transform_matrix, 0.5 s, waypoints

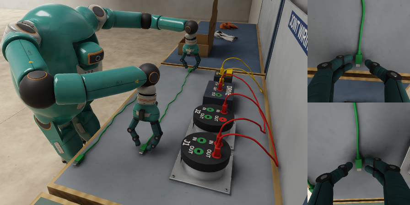R 486 -274 27, -1 -19 -98, 100 -2 -1, 28, tips 0 -23 145, 12 22 147, -12 22 146. L 499 459 33, 2 16 -99, -100 1 -1, 28, tips 0 23 145, 12 -22 147, -12 -22 146. Base. Camera 719 -854 539, -28 82 -49, 95 32 -1
right matrix: 0.019 1.000 -0.010 0.486 0.982 -0.020 -0.188 -0.274 -0.188 -0.006 -0.982 0.027; gripper: 0.028; thumb: 0.000 -0.023 0.145; index: 0.012 0.022 0.147; middle: -0.012 0.022 0.146
left matrix: -0.004 -1.000 0.015 0.499 -0.987 0.007 0.161 0.459 -0.161 -0.014 -0.987 0.033; gripper: 0.028; thumb: 0.000 0.023 0.145; index: 0.012 -0.022 0.147; middle: -0.012 -0.022 0.146
base: 0.000 0.000 0.000

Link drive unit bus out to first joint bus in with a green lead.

right matrix: 0.024 1.000 -0.014 0.486 0.982 -0.026 -0.190 -0.273 -0.190 -0.009 -0.982 0.016; middle: -0.012 0.022 0.147
left matrix: -0.011 -1.000 0.016 0.499 -0.987 0.013 0.161 0.458 -0.161 -0.014 -0.987 0.015; middle: -0.012 -0.023 0.146
